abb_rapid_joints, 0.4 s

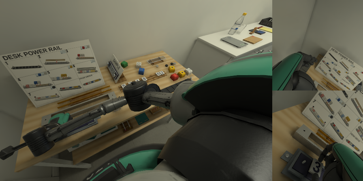R joints 56 -2 -90 85 12 -92 94, 416 144 27, 8 -3 -100, 99 -12 8, 19, tips 18 23 107, 17 69 109, 6 45 62, -10 43 56, -22 42 51. L joints 73 112 -37 123 116 -62 81, 382 329 486, 34 -75 -57, -79 -55 25, 96, tips 15 12 123, 21 -106 124, 4 -106 125, -13 -107 122, -28 -104 102. Torso joints 338. Base. Head -34 49. Camera 82 -44 539, 51 -37 -78, -57 -82 2
T_ROB_R: MoveAbsJ [56.1,-2.2,-89.7,84.9,12.1,-92.5,93.7], vmax, fine, tool0;
T_ROB_R: g_MoveTo 19.0;
T_ROB_R: Set_thumb [17.6,23.2,106.6];
T_ROB_R: Set_index [17.0,69.3,109.1];
T_ROB_R: Set_middle [6.3,45.1,62.2];
T_ROB_R: Set_ring [-10.0,43.2,55.9];
T_ROB_R: Set_little [-21.7,41.6,51.1];
T_ROB_L: MoveAbsJ [73.4,112.0,-36.9,123.0,116.4,-62.1,80.7], vmax, fine, tool0;
T_ROB_L: g_MoveTo 96.0;
T_ROB_L: Set_thumb [15.0,12.0,123.1];
T_ROB_L: Set_index [21.1,-105.6,124.2];
T_ROB_L: Set_middle [4.0,-106.2,125.3];
T_ROB_L: Set_ring [-12.6,-106.9,121.5];
T_ROB_L: Set_little [-28.1,-104.4,102.2];
Set_torso [337.8];
Set_base [0.0,0.0,0.0];
Set_head [-34.5,48.9];

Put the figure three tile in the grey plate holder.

T_ROB_R: MoveAbsJ [56.0,-1.4,-89.5,85.6,12.3,-91.8,93.4], vmax, fine, tool0;
T_ROB_R: g_MoveTo 4.2;
T_ROB_R: Set_thumb [17.8,28.8,104.1];
T_ROB_R: Set_index [18.0,62.0,106.8];
T_ROB_R: Set_middle [6.3,45.1,62.1];
T_ROB_R: Set_ring [-10.1,43.4,55.6];
T_ROB_R: Set_little [-21.2,41.1,51.4];
T_ROB_L: MoveAbsJ [73.3,112.0,-36.8,123.0,116.3,-62.1,80.8], vmax, fine, tool0;
